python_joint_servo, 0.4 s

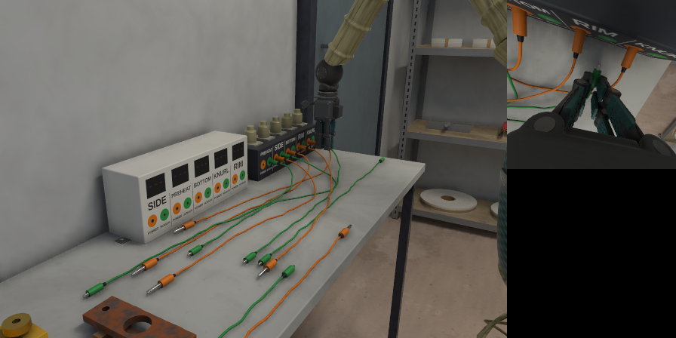R joints 150 24 -27 111 -9 -31 -11, 583 -588 59, 2 -1 -100, -29 -96 0, 11. Torso joints 541. Camera 423 799 433, 26 -91 -32, -96 -28 -1
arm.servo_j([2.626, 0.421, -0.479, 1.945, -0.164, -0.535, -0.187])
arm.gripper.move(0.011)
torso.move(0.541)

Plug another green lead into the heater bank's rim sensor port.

arm.servo_j([2.601, 0.428, -0.462, 1.906, -0.159, -0.540, -0.185])
arm.gripper.move(0.000)
